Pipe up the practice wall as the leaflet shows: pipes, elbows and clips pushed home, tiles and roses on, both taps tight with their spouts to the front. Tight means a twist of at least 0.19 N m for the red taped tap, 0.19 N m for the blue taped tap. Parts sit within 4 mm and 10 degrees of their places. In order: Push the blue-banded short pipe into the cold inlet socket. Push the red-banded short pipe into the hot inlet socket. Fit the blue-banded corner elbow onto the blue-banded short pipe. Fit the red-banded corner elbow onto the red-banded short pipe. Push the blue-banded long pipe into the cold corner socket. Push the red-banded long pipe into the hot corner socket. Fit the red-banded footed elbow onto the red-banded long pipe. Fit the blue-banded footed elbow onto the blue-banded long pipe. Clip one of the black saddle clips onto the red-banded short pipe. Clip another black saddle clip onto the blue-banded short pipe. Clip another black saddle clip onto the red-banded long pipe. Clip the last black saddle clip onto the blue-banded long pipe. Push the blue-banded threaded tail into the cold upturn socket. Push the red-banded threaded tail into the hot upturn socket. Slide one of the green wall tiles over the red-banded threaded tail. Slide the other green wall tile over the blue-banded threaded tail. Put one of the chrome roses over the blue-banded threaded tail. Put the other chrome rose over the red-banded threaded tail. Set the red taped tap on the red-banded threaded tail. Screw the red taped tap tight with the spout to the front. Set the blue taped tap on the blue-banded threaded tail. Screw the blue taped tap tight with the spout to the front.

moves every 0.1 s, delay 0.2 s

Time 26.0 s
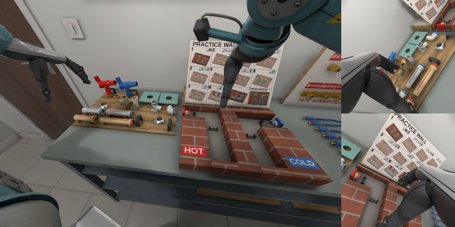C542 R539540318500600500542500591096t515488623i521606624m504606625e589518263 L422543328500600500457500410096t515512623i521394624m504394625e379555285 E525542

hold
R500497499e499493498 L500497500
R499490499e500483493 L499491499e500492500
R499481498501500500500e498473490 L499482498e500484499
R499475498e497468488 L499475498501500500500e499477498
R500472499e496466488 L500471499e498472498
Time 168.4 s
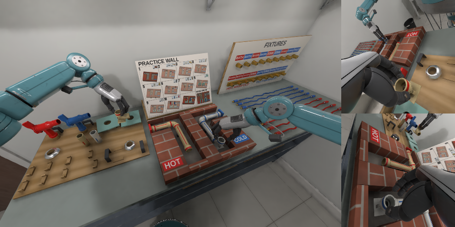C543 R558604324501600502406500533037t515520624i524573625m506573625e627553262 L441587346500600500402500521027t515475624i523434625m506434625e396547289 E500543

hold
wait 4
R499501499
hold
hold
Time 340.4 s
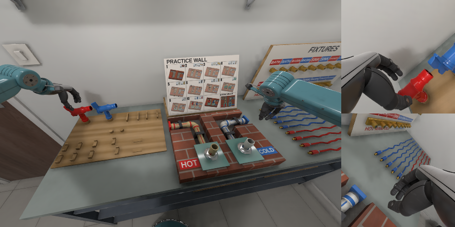C543 R612596346500600500596500528011t516534624i524560625m507560625e621547273 L378590363500600500516500401048t515485624i524422625m506422625e375543267 E500543

L502511500501499500500
L503521500
L502525500
L501521501
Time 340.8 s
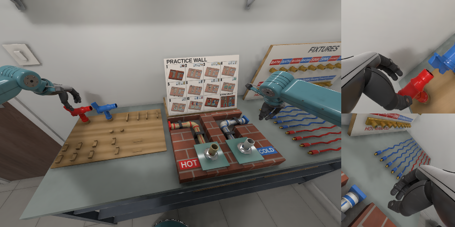C543 R612596346500600500596500528011t516534624i524560625m507560625e621547273 L378592363499600501517501401048t515485624i524422625m506422625e375543267 E500543

L500512500
hold
hold
Lt500497500i500503500m500502500
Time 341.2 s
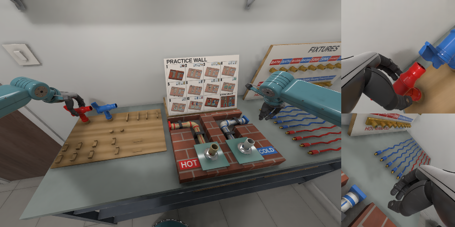C543 R612596346500600500596500528011t516534624i524560625m507560625e621547273 L379600363499600501517501401048t515485624i524422625m506422625e376546267 E500543

Lt500495500i500505500m500505500
Li500505500
Lt500496500i500505500m500505500
Lt500496500i500505500m500504500
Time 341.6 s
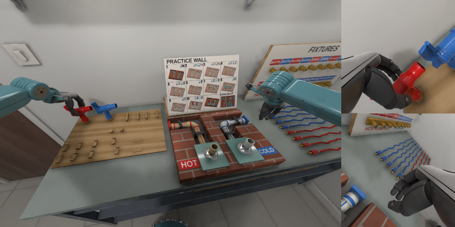C543 R612596346500600500596500528011t516534624i524560625m507560625e621547273 L379600363499600501517501401041t515481624i524425625m506425625e376546267 E500543

Li500505500m500504500
Lt500497500i500505500m500504500
Lt500501500i500505500m500504500
Lt500498500i500501500m500501500
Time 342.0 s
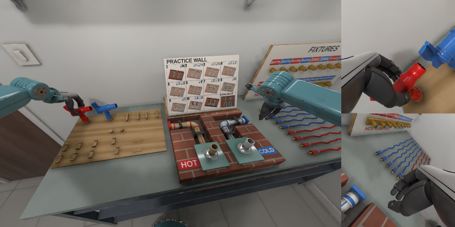C543 R612596346500600500596500528011t516534624i524560625m507560625e621547273 L379600363499600501517501401033t515478624i524431626m506430625e376546267 E500543

Lt501491498i500503499m500502499
Lt502484496i499505498m500504498
Lt502484496i499507498m500506498
L500500500t501485497i499509498m500507498
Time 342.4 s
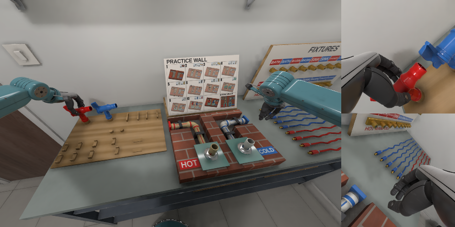C543 R612596346500600500596500528011t516534624i524560625m507560625e621547273 L379600363499600501517501401031t515477624i524432626m506431625e376546267 E500543

L500498500
L500489500
L500477500m499507498
L503466499
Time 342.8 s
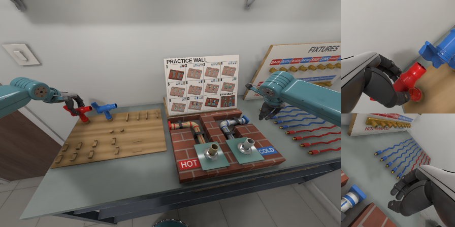C543 R612596346500600500596500528011t516534624i524560625m507560625e621547273 L379599363499600501517501401029t515476624i524433625m507431625e376546267 E500543

L508460497499502500500
L520457493500506500500e498485498
L532458489500509500500e497484494
L543466485500512500500
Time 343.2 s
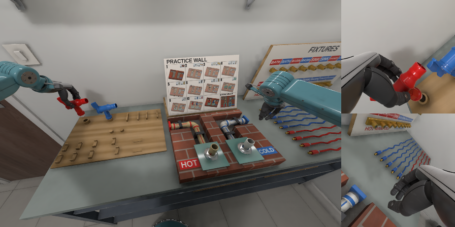C543 R612596346500600500596500528011t516534624i524560625m507560625e621547273 L381585362499600501515501401029t515476624i524433625m506432625e375542266 E500543

L550476482499514500500
L555487480499515500500
L559495479499516500500
L560499479499517499500
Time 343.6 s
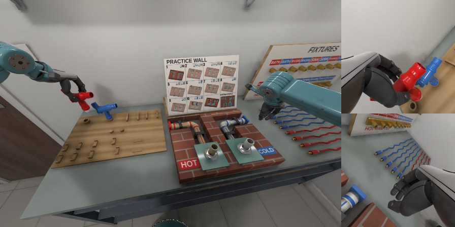C543 R612596346500600500596500528011t516534624i524560625m507560625e621548273 L400572356499600501497501400029t515476624i524433625m506432625e374538264 E500543

L561500479500517499500e504498507
L561499479500517499500e506496510
L561499479499517500500
L561499479499517500500
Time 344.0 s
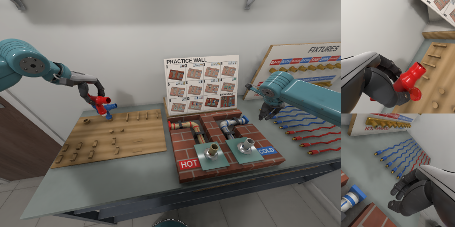C543 R612596346500600500596500528011t516534624i524560625m507560625e621547273 L425571347499600501473501404029t515476624i524433625m506432625e375537266 E500543

L561499478499516499500
L560499478500516499500
L559499479500517499500e521496524
L560499479500517499500e525494526
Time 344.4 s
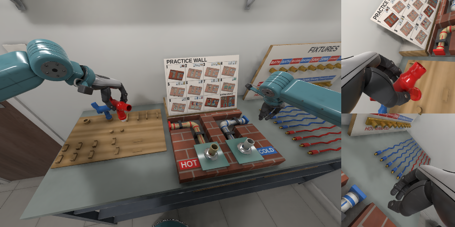C543 R612596346500600500596500528011t516534624i524560625m507560625e621548273 L451570337500600501450500413029t515476624i524433625m506432625e380537273 E500543

L560499479500517499500
L560499479499517500500
L560498479499517500500
L560499478500516499500
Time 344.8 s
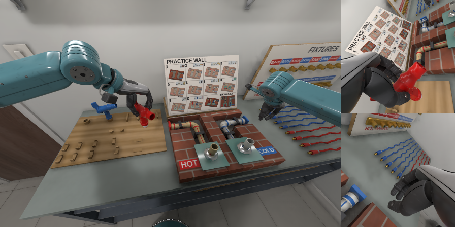C543 R612596346500600500596500528011t516534624i524560625m507560625e621548273 L477570328500600501430501428029t515476624i524433625m506432625e390535284 E500543

L560499479500516499500e543496523
L560499479500517499500e548495521
L560499479500517500500e549496518
L560499478500516499500e553499515
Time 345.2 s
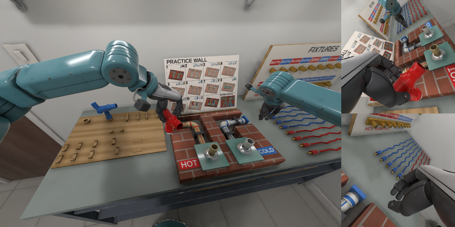C543 R612596346500600500596500528011t516534624i524560625m507560625e621548273 L503570319500600500415500448029t515476624i524433625m506432625e408534296 E500543

L559498479500516499500e552498510
L557498480500516499500
L551499481500514499500
L537502486500510499500
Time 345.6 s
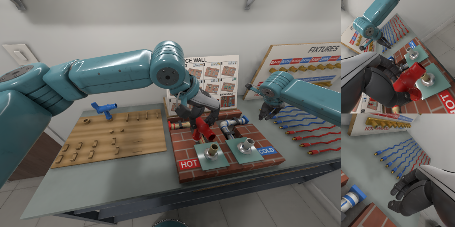C543 R612596346500600500596500528011t516534624i524560625m507560625e621548273 L528569310500600500405500470029t515476624i524433625m506432625e430533302 E500543

L522503493500506499500
L509502497
L502501499
hold
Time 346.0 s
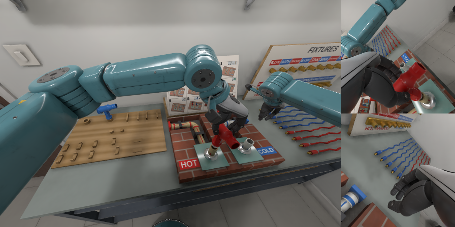C543 R612596346500600500596500528011t516534624i524560625m507560625e620548273 L542570305501600499401500483029t515476624i524433625m506432625e446534303 E500543

hold
L500506501501500501500
L500511501501500502500
L500512501
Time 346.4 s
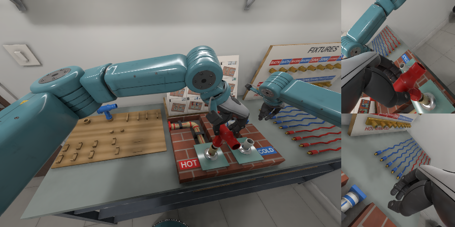C543 R612596346500600500596500528011t516534624i524560625m507560625e620548273 L542571305501600500402501483029t515476624i524433625m506432625e447534303 E500543

L500510500
L500506500
hold
L500502500
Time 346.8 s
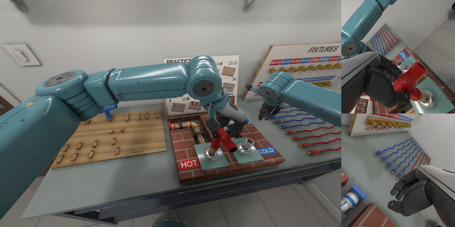C543 R612596346500600500596500528011t516534624i524560625m507560625e621548273 L542575305499600500402500483029t515476624i524433625m506432625e447536303 E500543

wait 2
Lt501492499i499504499m500503499
L500501500t501500500i500501500m500501500
Lt500501500i500499500m500499500
L500499500t500501500i500498500m500498500
L500488500t500501500i500497500m500497500
L501477500t500502500i500497500m500497500
L505477498t500507500i500491500m500492500e507483498
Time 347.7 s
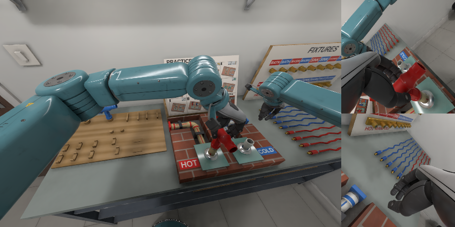C543 R612596346500600500596500528011t516534624i524560625m507560625e621548273 L542575305499600500402499483033t515479624i524431626m506430625e447536303 E500543

L511483496t500496500i500504500m500503500e511481497
L522489493i500506500m500505500e520477494
L529495490i500506500m500505500e527473490
L526503490t500495500i500506500m500505500e522481491
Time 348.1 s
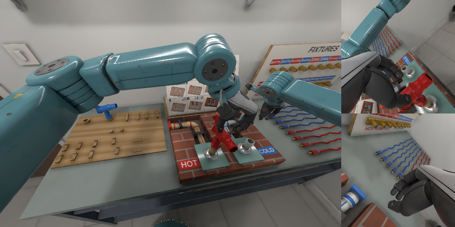C543 R612595346500600500596500528011t516534624i524560625m507560625e621547273 L546565304499600500402499483037t515480624i524429626m506428625e450529302 E500543

L517509493t500496500i500506500m500505500e514494495
L507517498500500500500t500496500i500507500m500505500e506507500
L500518498t500496500i500507500m500505500e498508502
L485514484t500495500i500507500m500505500e484501504
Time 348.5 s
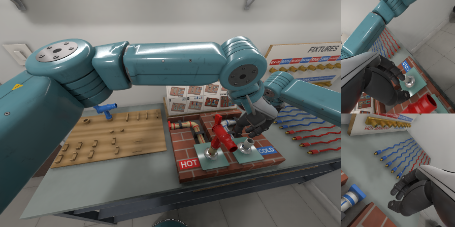C543 R612596346500600500596500528011t516534624i524560625m507560625e621548273 L555567301499600500402499483023t515473624i524437626m506434625e459522299 E500543

L469505473i500507499m500505500e472491504
L456501480t500495500i500507499m500505500e460490504
L451500495t500496500i500505500m500505500
L453500515t500496500m500505500
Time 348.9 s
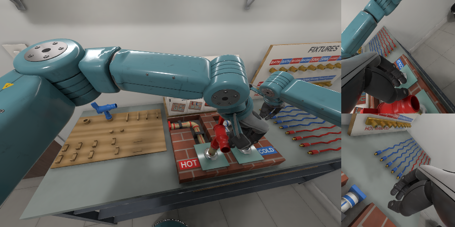C543 R612596346500600500596500528011t516534624i524560625m507560625e620548273 L547572294499600501401499483009t515467624i524445625m506441625e453522300 E500543

L461501531t500496500m500505500
L477501544t499496500m500505499
L494501550t500496500
L515500547t500496500m500501500
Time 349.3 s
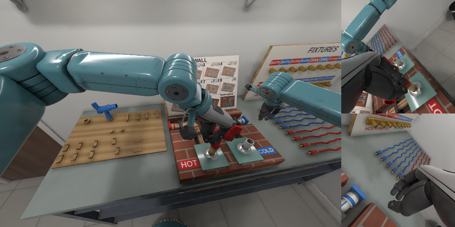C543 R612596346500600500596500528011t516534624i524560625m507560625e621548273 L529573302499600501402500483000t516462624i524449626m506447625e434524301 E500543

L531501539t500496499i499503499m500501500
L544501522t501489496i498506497m500505498e549503500
L550500505t502482493i497509496m499508496e550498495
L547500485t502482492i497509496m499508496e545496493
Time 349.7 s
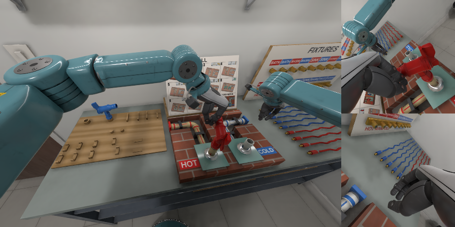C543 R612596346500600500596500528011t516534624i524560625m507560625e621548273 L537573320499600499401499483000t515459624i524450626m506450625e440529302 E500543

L539500468e533493492
L523500455e515488494
L506500451i498509496e500490498
L485500454e484491502
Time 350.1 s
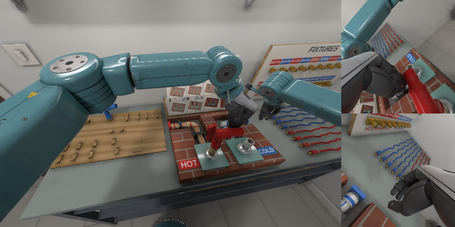C543 R612596346500600500596500528011t516534624i524560625m507560625e621547273 L554573311498600500402498483000t515456623i523450625m506451624e459527300 E500543

L469500462
L457500477
L454501492
L469500500
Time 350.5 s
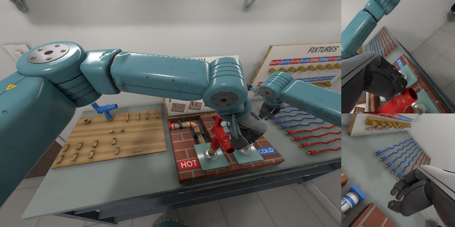C543 R612596346500600500596500528011t516534624i524560625m507560625e620548273 L547573294499600501402499483000t515456623i523450625m506451624e453523300 E500543

L488500500i497511496
hold
hold
L500500501i498508496
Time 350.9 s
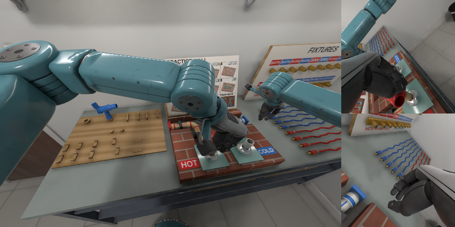C543 R612596346500600500596500528011t516534624i524560625m507560625e620548273 L536573293499600501402499483000t515456623i523451625m506451624e441523301 E500543

hold
L500500501i497510496
Li497510496
hold
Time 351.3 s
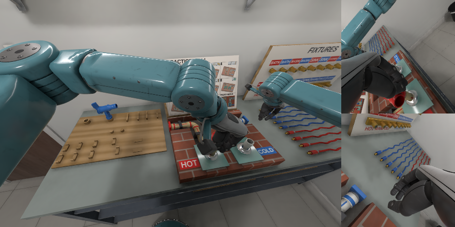C543 R612596346500600500596500528011t516534624i524560625m507560625e620548273 L536573293499600500402499483000t515456623i524451625m506451624e441523301 E500543

L500500501
hold
hold
L484500516
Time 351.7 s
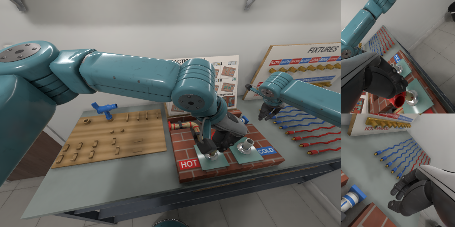C543 R612596346500600500596500528011t516534624i524560625m507560625e620548273 L536573293499600500402499483000t514457623i524454624m506451624e441523301 E500543

L471500532
L477500545i498505497
L494500550e498510502
L515501546e519507503
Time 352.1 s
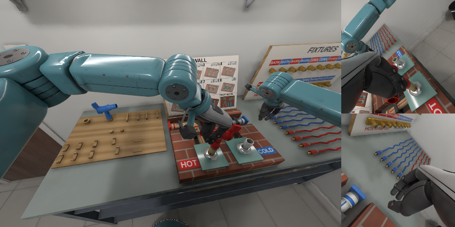C543 R612596346500600500596500528011t516534624i524560625m507560625e621548273 L529573302499600500401499483000t514457623i524454624m506451624e434525302 E500543

L531501538e536505502
L543500522
L549501505t503484493
L548501485
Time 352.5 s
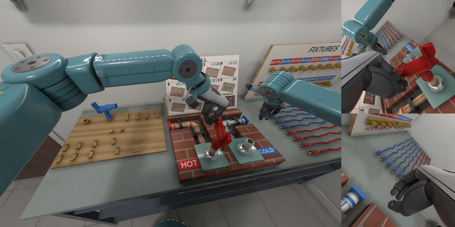C543 R612596346500600500596500528011t516534624i524560625m507560625e621548273 L537573320499600500401499483000t515457623i524453624m506451624e440528302 E500543

L540500469
L523499455t503483493e514486494
L506500449
L485500453
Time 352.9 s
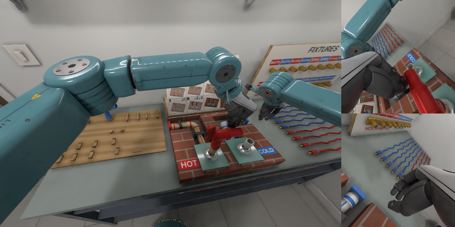C543 R612596346500600500596500528011t516534624i524560625m507560625e620548273 L554573312499600500401499483000t514457623i524454624m506451624e459528300 E500543

L469501462i497508497m499507496
L456501478i498505497
L451500495e454494503
L453500515
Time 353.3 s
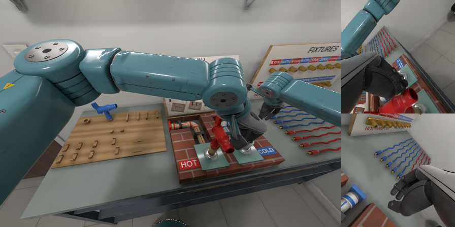C543 R612596346500600500596500528011t516534624i524560625m507560625e620548273 L547573294499600501402499483000t515457623i524453625m506451624e453522300 E500543

L461501531i496510496
L477501543i497507497
L495500550
L515501547i497508496
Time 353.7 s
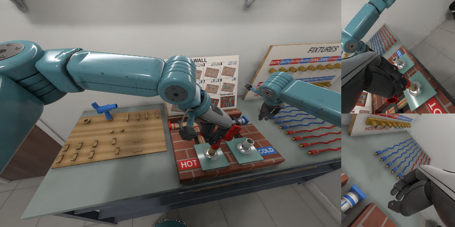C543 R612596346500600500596500528011t516534624i524560625m507560625e621548273 L529574302500600501402500483000t515456623i524451625m506451624e434523301 E500543

L531501539
L544500522
L550500505e550499495
L547501485e545495493
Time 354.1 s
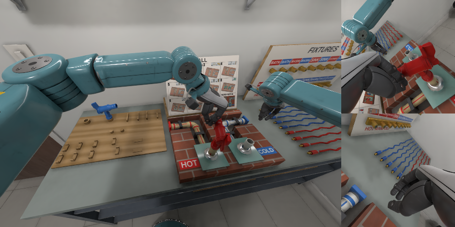C543 R612596346500600500596500528011t516534624i524560625m507560625e621548273 L537574320499600500401499483000t515456623i524451625m506451624e440528302 E500543

L539500469e533492492
L524500456e516488494
L506499450
L485500453
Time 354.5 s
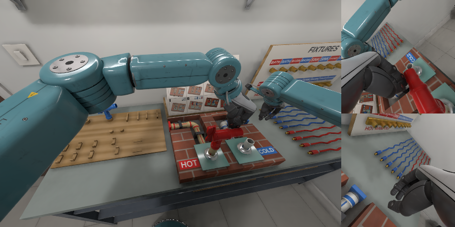C543 R612596346500600500596500528011t516534624i524560625m507560625e620548273 L554573312499600500402499483000t515456623i524451625m506451624e459527300 E500543

L469500462i497510496
L457501477i497508496
L451501494i497507496e454493503
R500500500 L453500515i497507497
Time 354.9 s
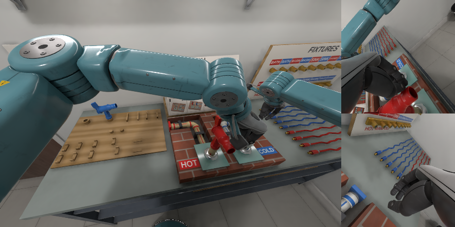C543 R612596346500600500596500528011t516534624i524560625m507560625e621547273 L547573294499600501402499483000t515455623i525452625m506451624e453521300 E500543

L461500528i497510496
L477501522i497508497
hold
hold
